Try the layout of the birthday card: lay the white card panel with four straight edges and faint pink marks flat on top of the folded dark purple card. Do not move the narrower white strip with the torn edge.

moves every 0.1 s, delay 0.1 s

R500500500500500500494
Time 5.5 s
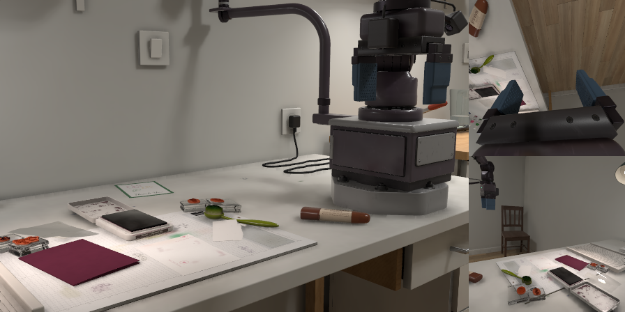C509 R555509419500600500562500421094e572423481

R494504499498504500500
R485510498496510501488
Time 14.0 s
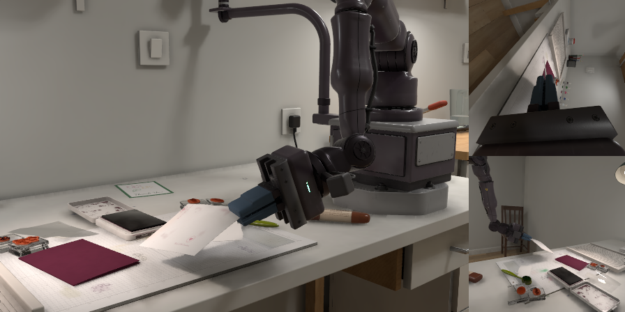C509 R498545411414535463469407482002e548459457

R452503517501492503500
R452503517502493503500
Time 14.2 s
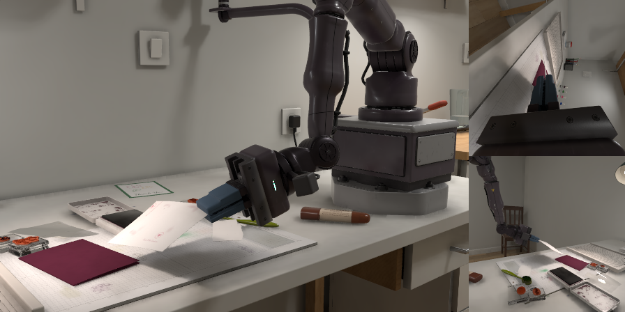C509 R488545415416533458473406479002e543459460

R454505517502494503500
R457507515501495502500
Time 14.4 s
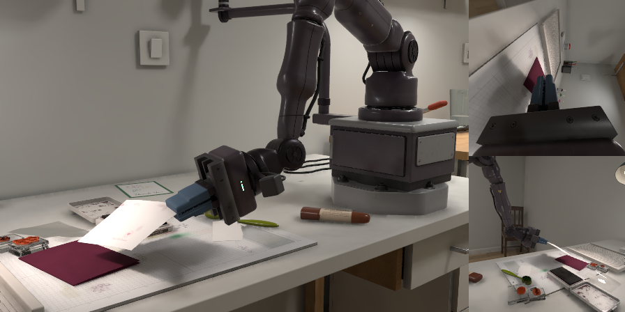C509 R477546419417532454476406477002e537461463

R461508514500496501500
R471507511500498501500
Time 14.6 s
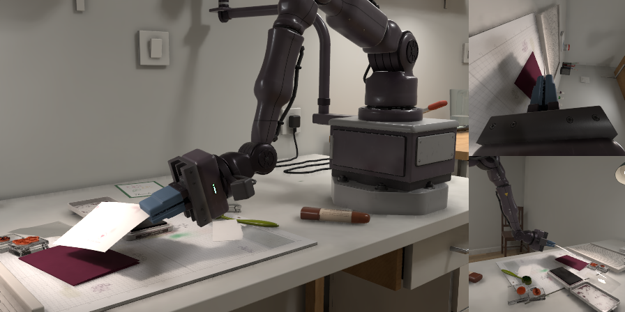C509 R468548422418531451478406475002e532464467

R481506507
R491503503
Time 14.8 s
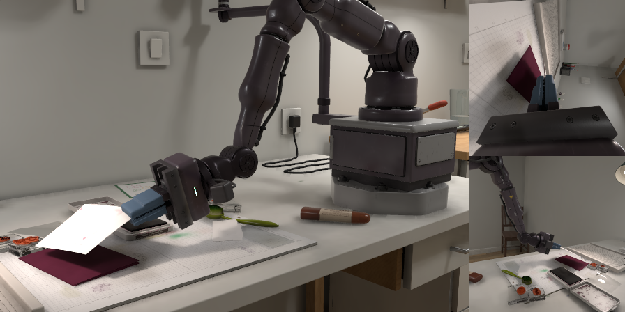C509 R462549424419531450479405475002e528467469

hold
hold
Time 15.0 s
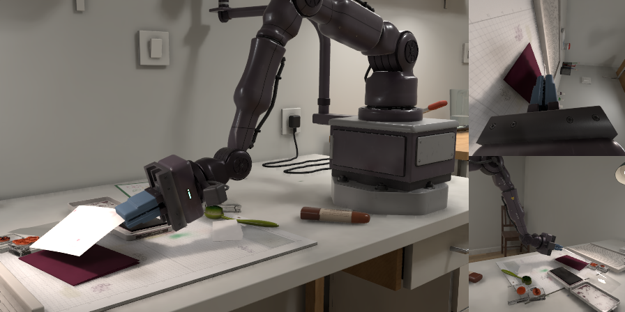C509 R460550425419531451479405475002e527468470

hold
hold
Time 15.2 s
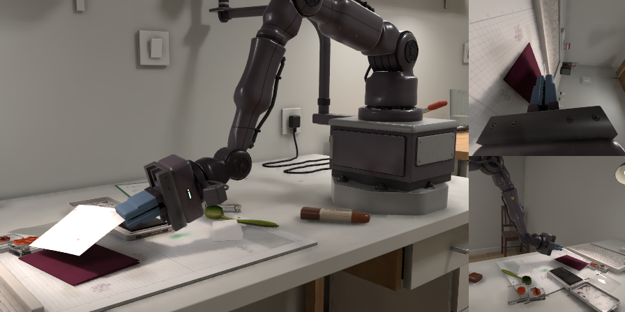C509 R460550425419531451479405475002e527468470

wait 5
R500511499504500497500
R500521499509500493500
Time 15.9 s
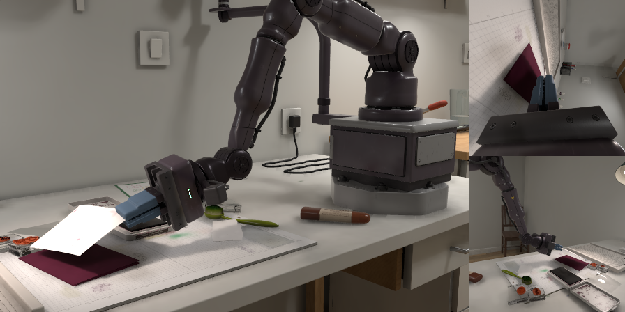C509 R461550425419531451479405475002e527468470

R500521500513500489500
R500516501516500487500
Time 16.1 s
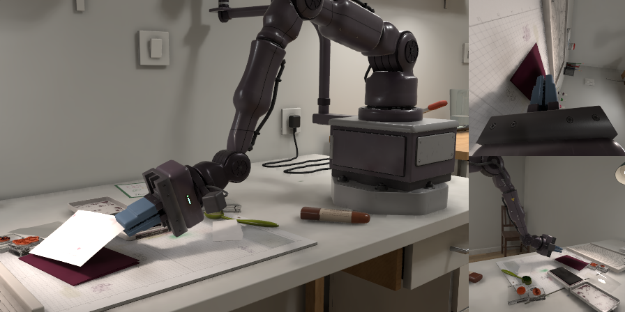C509 R461554424420538453475408469002e527470469

R501510501515500488500
R502505500511500491500
